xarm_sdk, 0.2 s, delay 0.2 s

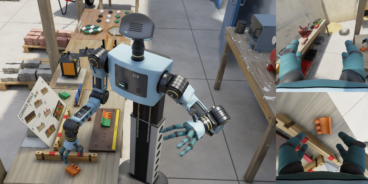R 398 -211 110, 14 -2 -99, 96 -23 14, 82, tips 19 -49 131, 19 49 131, -19 49 131, -19 -49 131. L 386 368 579, 82 -52 -23, -57 -75 -33, 112, tips 19 66 131, 19 -66 131, -19 -66 131, -19 66 131. Base. Camera 1069 599 1368, -68 -39 -62, -52 85 3
right.set_servo_cartesian([398.3, -210.5, 109.8, 172.1, -0.8, 77.0])
right.set_gripper_position(626)
right.move_thumb(18.6, -49.3, 130.9)
right.move_index(18.6, 49.2, 131.1)
right.move_middle(-18.6, 49.0, 131.1)
right.move_ring(-18.6, -49.2, 131.3)
left.set_servo_cartesian([386.4, 368.2, 579.2, -125.3, -66.0, -89.2])
left.set_gripper_position(850)
left.move_thumb(18.6, 66.1, 131.0)
left.move_index(18.6, -66.2, 131.0)
left.move_middle(-18.6, -66.2, 131.0)
left.move_ring(-18.6, 66.2, 131.0)
base.move(0.0, 0.0, 0.0)

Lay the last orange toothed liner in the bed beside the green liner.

right.set_servo_cartesian([420.2, -197.3, 77.9, 179.6, 0.1, 84.9])
right.set_gripper_position(630)
right.move_thumb(18.6, -49.8, 130.8)
right.move_index(18.6, 49.5, 131.0)
right.move_middle(-18.6, 49.4, 131.1)
right.move_ring(-18.6, -49.6, 131.3)
left.set_servo_cartesian([387.8, 368.0, 578.7, -125.2, -66.0, -89.3])
base.move(0.0, 0.2, 0.0)
